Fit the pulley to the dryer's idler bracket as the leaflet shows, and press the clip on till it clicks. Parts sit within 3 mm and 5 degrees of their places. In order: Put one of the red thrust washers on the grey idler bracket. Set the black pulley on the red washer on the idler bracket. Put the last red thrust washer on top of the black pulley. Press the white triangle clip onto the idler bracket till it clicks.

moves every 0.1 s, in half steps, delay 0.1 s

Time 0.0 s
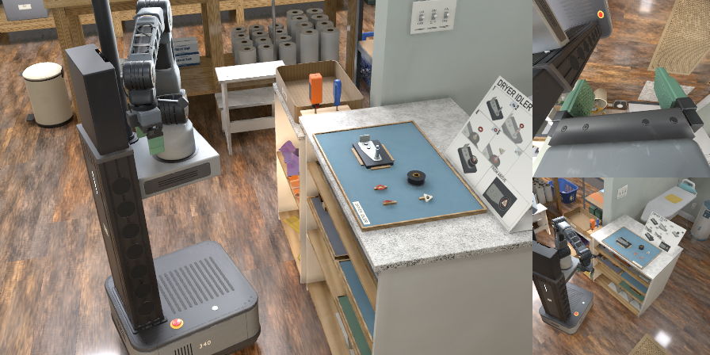C533 R418702609500600501548500412094e415643693

hold
B500500497
B500500490
B501500479
B501500468
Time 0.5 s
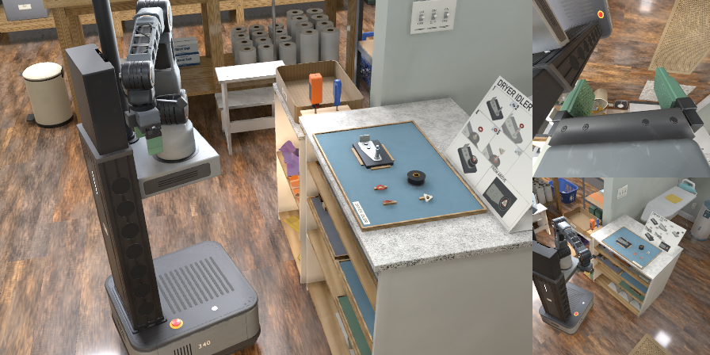C533 R417702609500600501546500411094e415643693

B501500457
R498500499 B501500448
B501500441
B501500434
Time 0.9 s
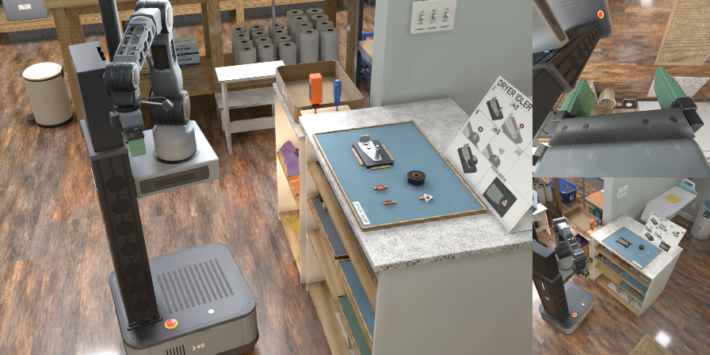C533 R406702608500600501534500406094e415643692

B502500428
B502500423
B502500419
B502500416
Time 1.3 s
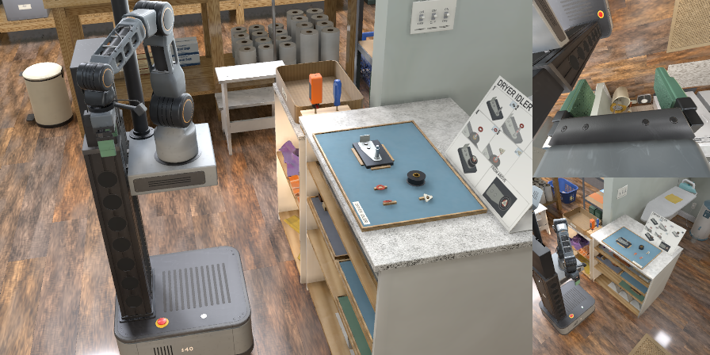C533 R388702609500600500514500401094e415643689

B502500415
R500500500 B502500416
B502500418
B502500422
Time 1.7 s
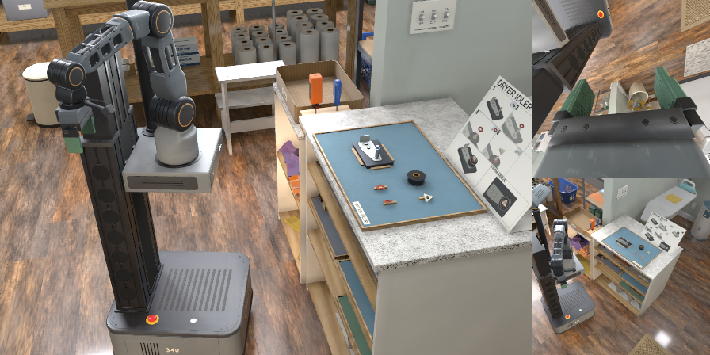C533 R368702615501600500489500401094e414643686

B502500427
B502500432
B501500439
B501500448
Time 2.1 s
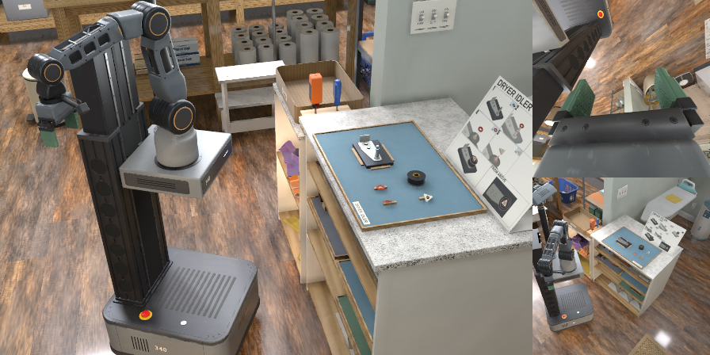C533 R353702624501600500469500405094e412643684

B501500457
B501500467
B501500477
R502500501 B500500488
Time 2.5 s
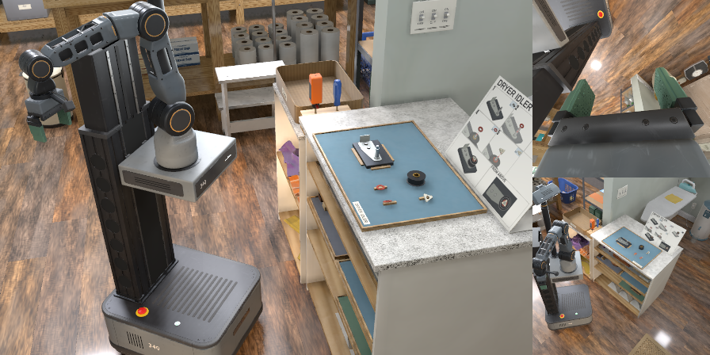C533 R345702631501600500458500409094e411643683

R503500499 B502500493
B508500489
B517500477
B526499463
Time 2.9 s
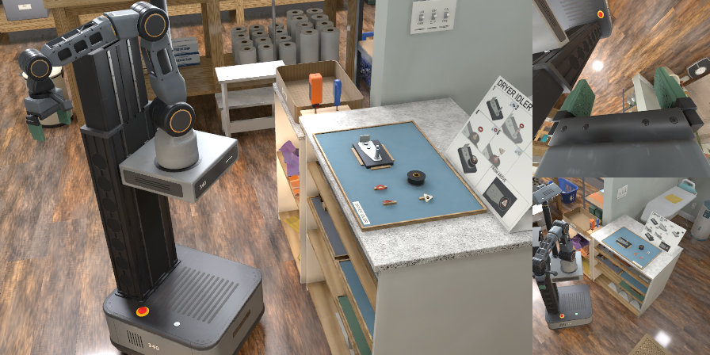C533 R345702632501600500455500411094e412643682

B535498450
B542498440
R500498500 B548497434
B552497427
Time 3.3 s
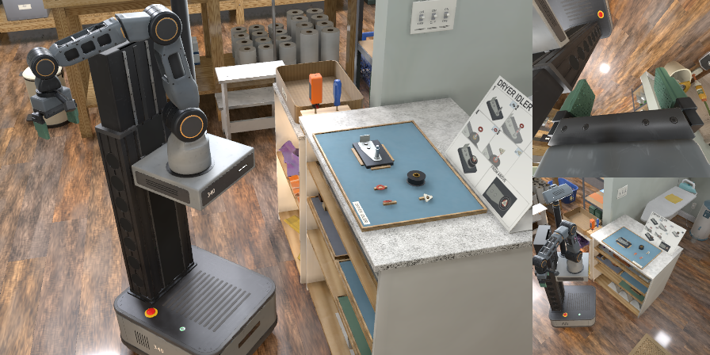C533 R350702633501600500442500418094e422643675

R500500500 B555496422
B558496420
B558496420
B556496423
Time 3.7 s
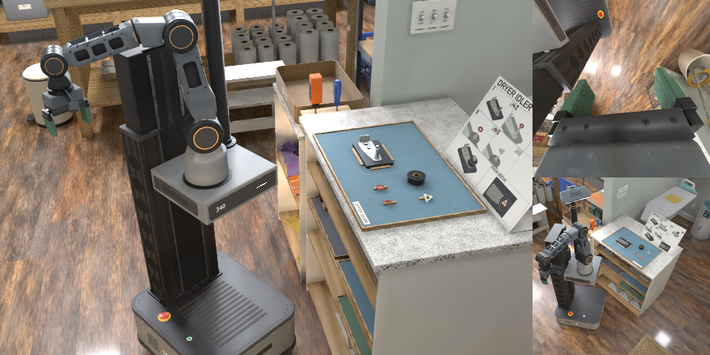C533 R357702635501600500425500433094e437643659

B552496427
B548497434
B542497443
B535498453
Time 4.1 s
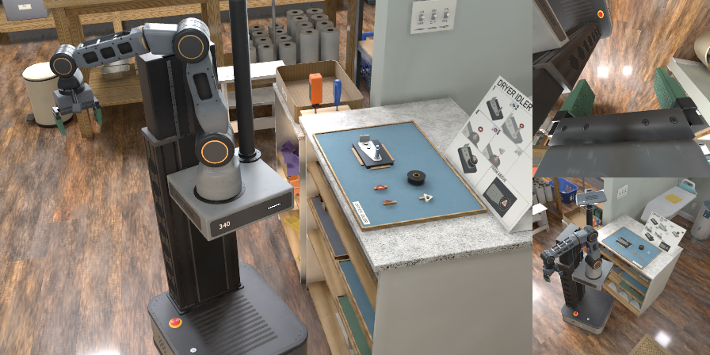C533 R364702635500600500413500450094e447643642

B527498464
R500500500 B518499477
B508499490
R500500500
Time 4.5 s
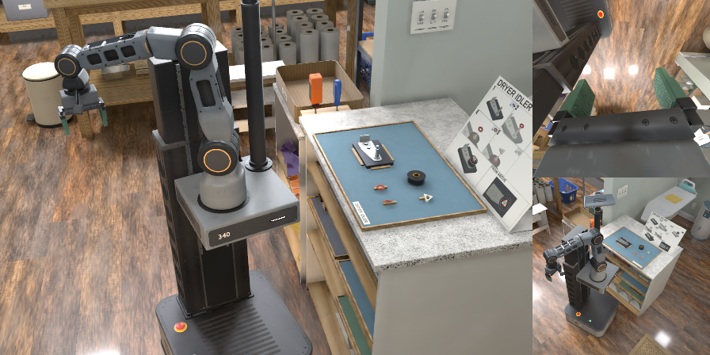C533 R367702634500600500409500459094e451643631

hold
hold
hold
hold
R506500487500498500460 B500500500
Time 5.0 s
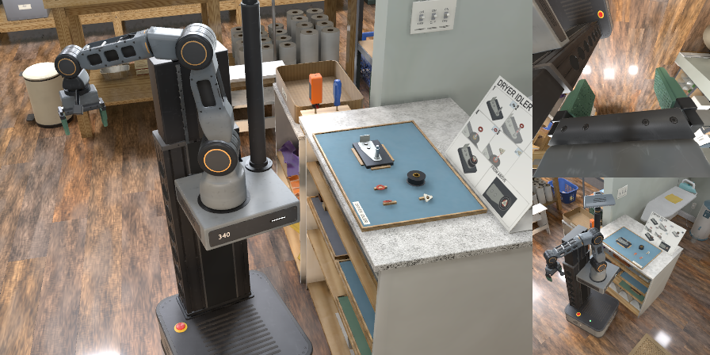C533 R367702634500600500409500459094e452643631

R513500473499496502460
R528500448499492502460
R539500426499488504500
R551500409499484504500
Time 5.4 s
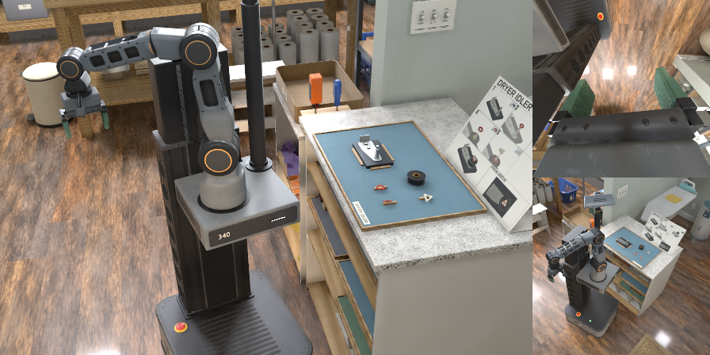C533 R370702628500600500410499456094e455642630

R557500403499482504460
R562500400496480505460
R563500403496478505468
R567500406496478505500
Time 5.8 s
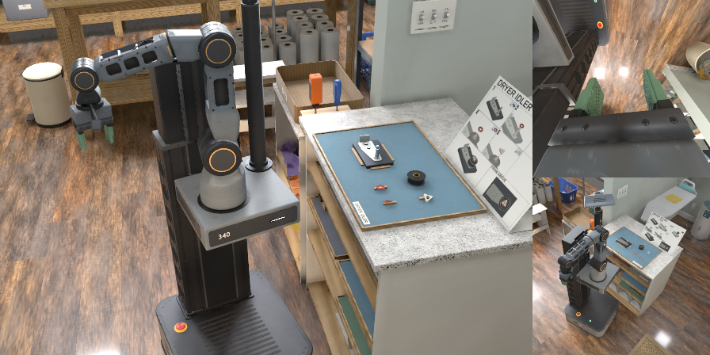C533 R382702609496600499417496445058e465642632

R569502407496476505500
R574502409496474505500
R577502412498472508500
R580502417498468508500
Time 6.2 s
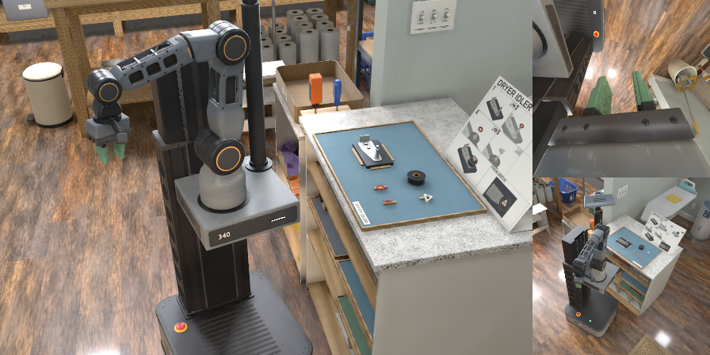C533 R394702592493600497426492433035e471643638

R583504420496466507500
R588504426495464509500
R592506431495462509500
R592504438495462509500
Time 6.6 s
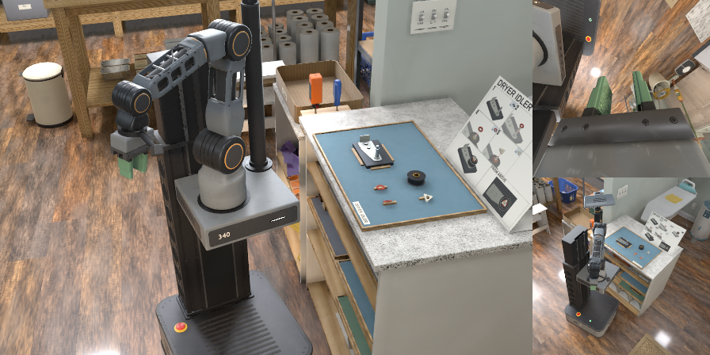C533 R414703573487599492447486417035e471644645

R591506446495462509500
R591508454497462509500
R592508463497462509500
R590508471498462508500
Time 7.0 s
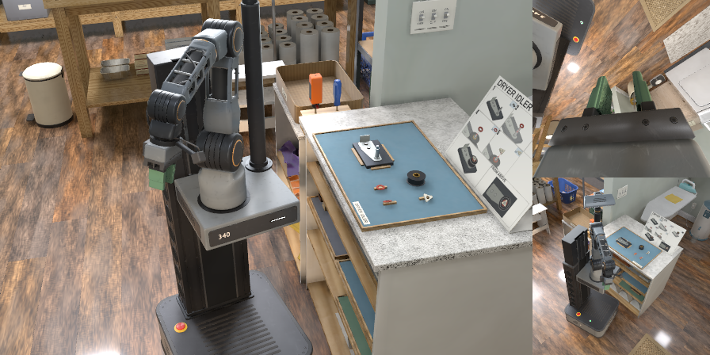C533 R433704562482597486472481406035e466645650

R590508477496462507500
R590510483495460509500
R588512487497460509500
R587512493497462509500
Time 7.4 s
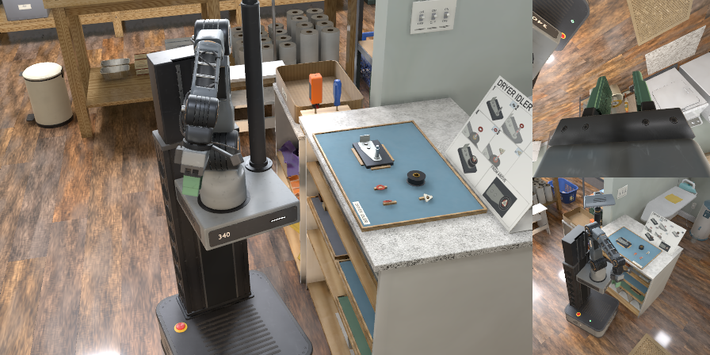C533 R452706557481596478500478403035e460645652

R587514497497462509500
R587514503497460509500
R586514507497460509500
R584516513498462508500
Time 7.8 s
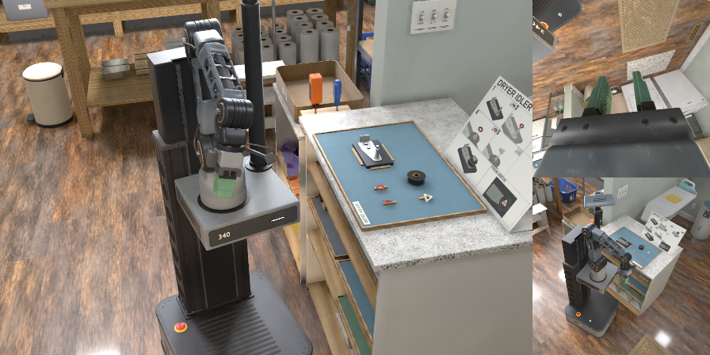C533 R470709557480594470529477407035e453645651

R585518515498462508500
R586518520497462509500
R585518524499462510500
R585520528499462510500
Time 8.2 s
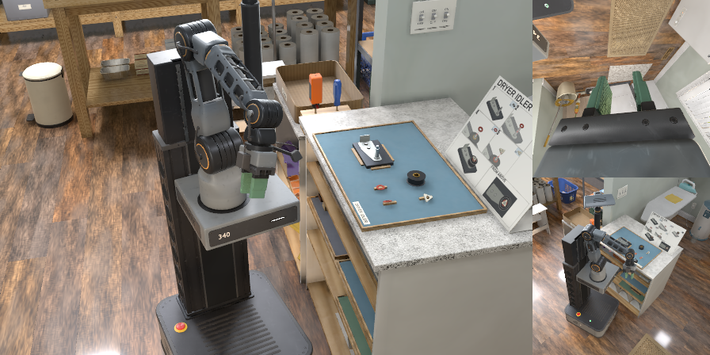C533 R488712561483591463555478419035e449644646

R587520531497460509500
R587522535497460509500
R590524540497462509500
R593526543499462510500
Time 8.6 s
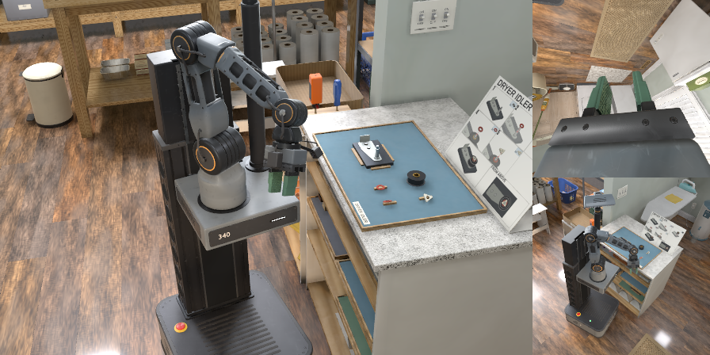C533 R506716567487589457576481438035e450643639

R596528548499460510500
R594530552497462509500
R595532557498464508500
R596534561499464508500
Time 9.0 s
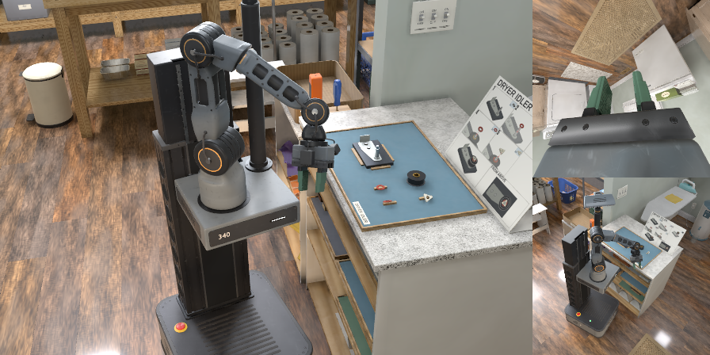C533 R525722578492588452591487461035e458642632

R596536561499466508500
R593538564498470508500
R592540566498472506500
R589540567498474506500
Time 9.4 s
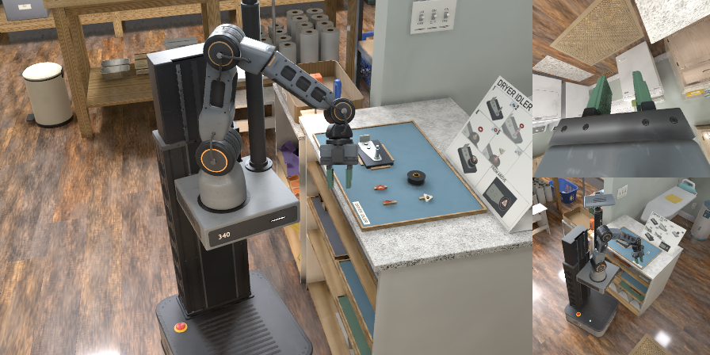C533 R544729591499587450598492484035e472643628

R588542567500476506500
R588546567500476506500
R583548567499478504500
R579550566499480504500
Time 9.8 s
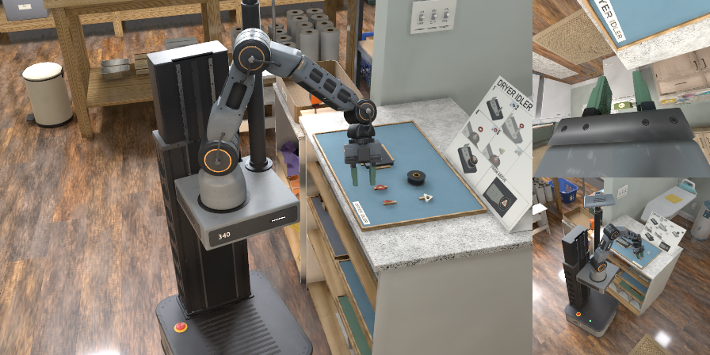C533 R562738605503586449600497502035e489648630

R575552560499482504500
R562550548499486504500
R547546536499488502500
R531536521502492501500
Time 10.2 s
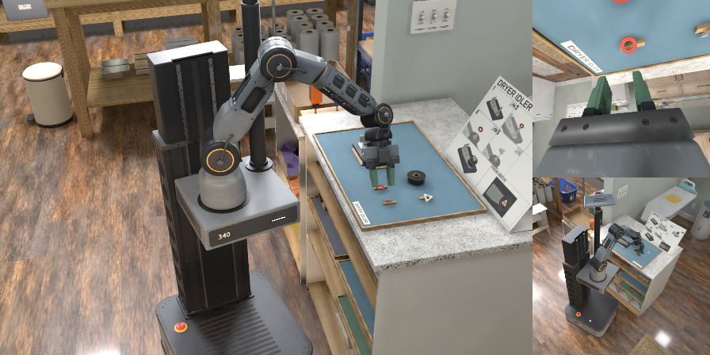C533 R577748617507586449599501514035e505656635

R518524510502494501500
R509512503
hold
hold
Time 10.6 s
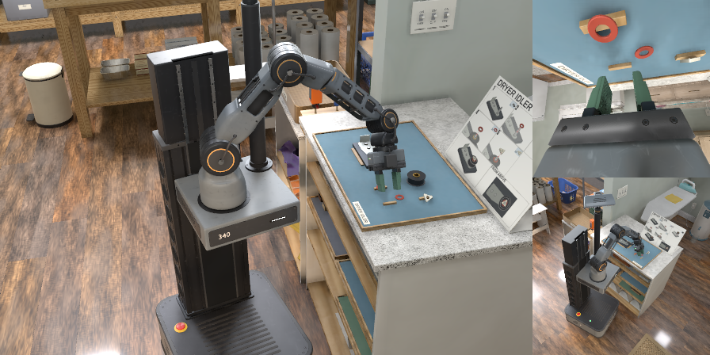C533 R581754621508586449598501518035e510660637

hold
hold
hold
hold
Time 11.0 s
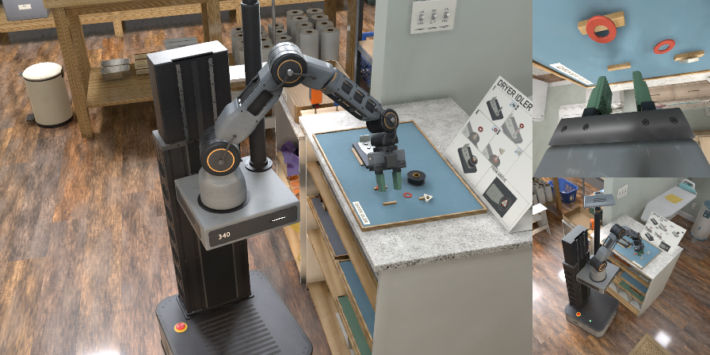C533 R581754621508586450598501518035e510660636

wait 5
R508498502504500501500
R518498504510500501500
R527498507518498504500
R533500509526498504500
R534500511534496505500
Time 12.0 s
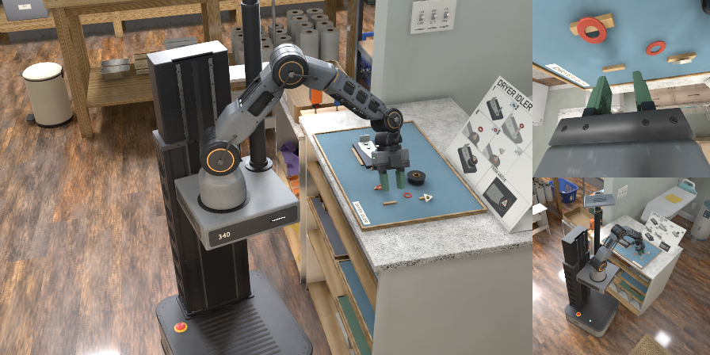C533 R585754622507589455598501519035e511661636

R532502511538496506500
R530504512538496506500
R530508512536498506500
R527514509530498506500
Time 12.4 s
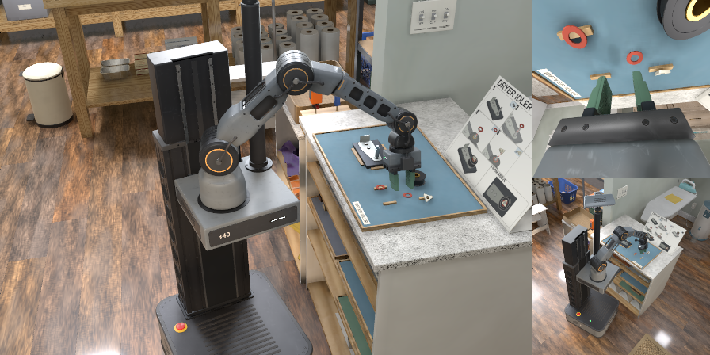C533 R591754624504598480598501521035e515664632

R521518507524498504500
R513520506516498501500
R505516504510500501500
R502510501506500502500
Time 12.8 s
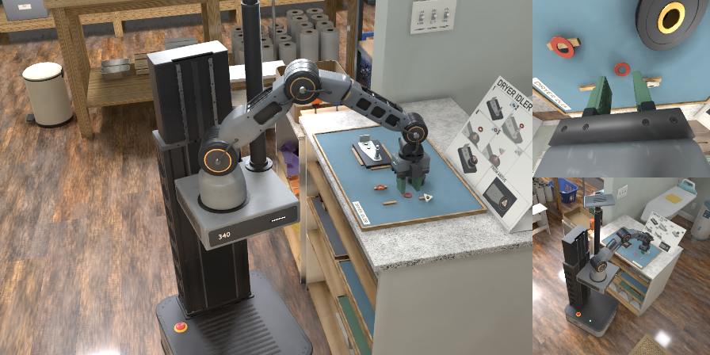C533 R596757626501600497597500523035e519669628

hold
hold
hold
hold
R498510506
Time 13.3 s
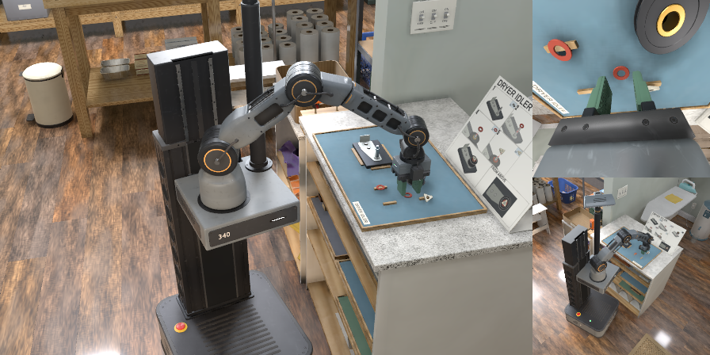C533 R596759626500600500597500523035e520670628

R499520510
R499524508
R499522502500500500465
R498514499
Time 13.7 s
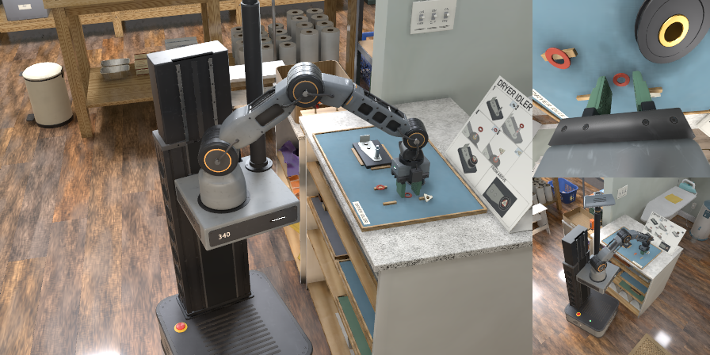C533 R596762627500600500597500523035e521671628

R500506500
hold
hold
hold
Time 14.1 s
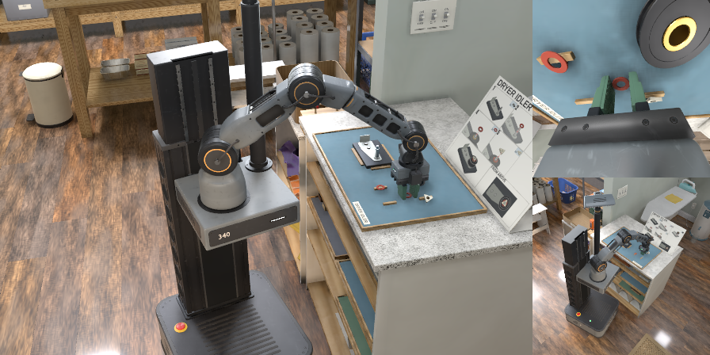C533 R596763627500600500597500523025e522672628

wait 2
R499490502
R497474509500504500500
R490452530500508500500
R481438553500512500500
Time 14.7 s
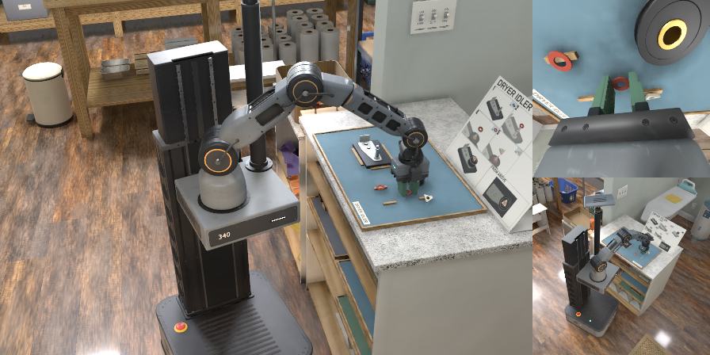C533 R596760629500600500598500521025e521671629

R474438578500518500500
R469448593500524500500
R466460603500528500500
R465468606500530500500
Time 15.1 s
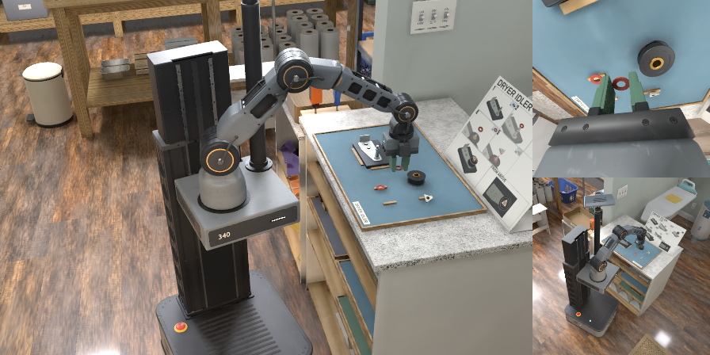C533 R590748646500600499600500507025e514664635

R466478604502528501500
R466488603502524501500
R471498587502516501500
R477504570500510500500
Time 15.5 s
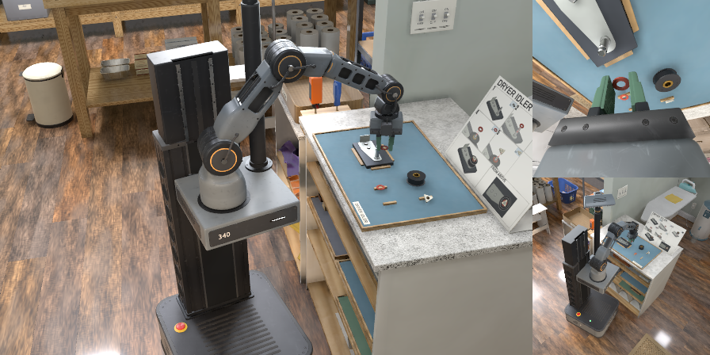C533 R583744667500600499599500488025e508660643

R486510544500506500500
R493514523
R498510508
hold
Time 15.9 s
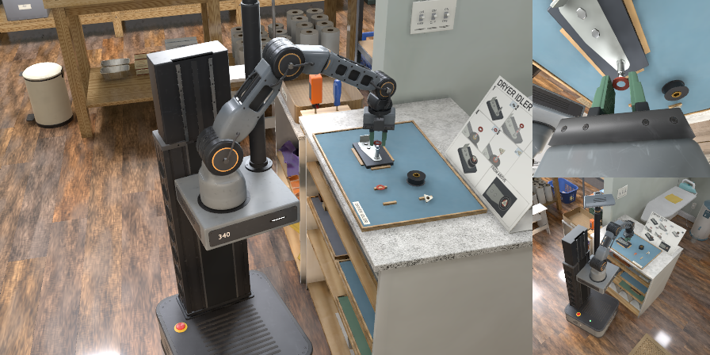C533 R580746675500600499599500484025e508660648

hold
hold
R500500500
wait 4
R500506500
R502514501501500503500
R502518501
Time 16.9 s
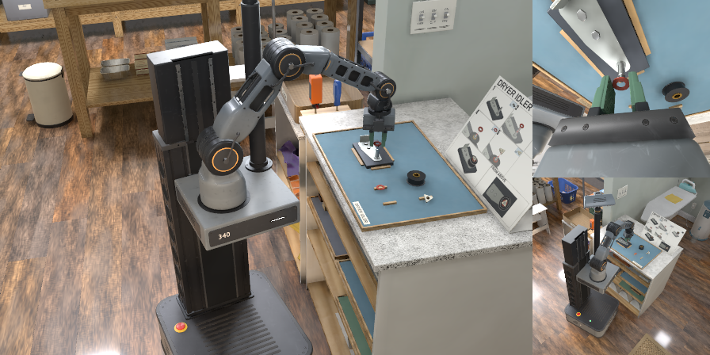C533 R580747675500600499599500484025e508661648

R502516501
R500516500
R500516500
R500512500
